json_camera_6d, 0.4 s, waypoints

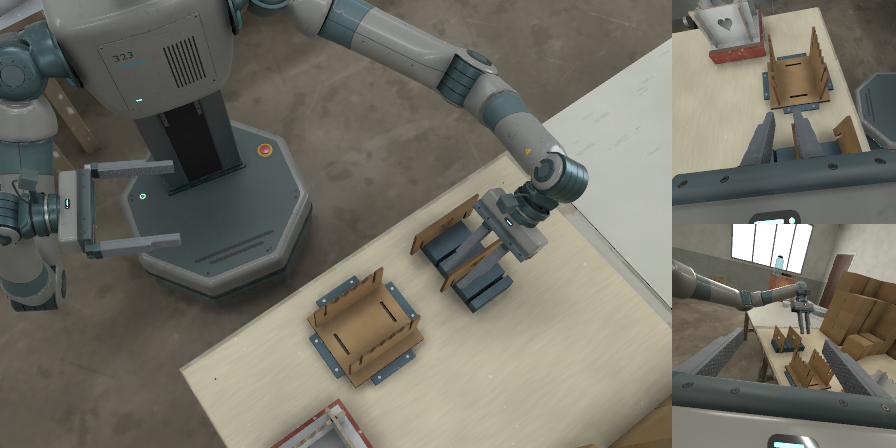R -271 -35 1057, 97 -10 21, 19 87 -46, 128. L 226 91 1202, -54 65 53, -57 -75 33, 30. Base. Camera 1298, 0 -40 -92
{"right": {"position": [-0.271, -0.035, 1.057], "rotation": [0.131, -0.488, -0.863, 0.191, 0.867, -0.461], "gripper": 0.128}, "left": {"position": [0.226, 0.091, 1.202], "rotation": [-0.613, 0.128, -0.780, -0.572, -0.752, 0.327], "gripper": 0.030}, "base": [0.000, 0.000, 0.000]}

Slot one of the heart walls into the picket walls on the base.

{"right": {"position": [-0.271, -0.035, 1.057], "rotation": [0.131, -0.489, -0.862, 0.191, 0.866, -0.462], "gripper": 0.128}, "left": {"position": [0.306, 0.027, 1.229], "rotation": [-0.607, 0.119, -0.786, -0.573, -0.751, 0.328], "gripper": 0.030}, "base": [0.000, 0.000, 0.000]}
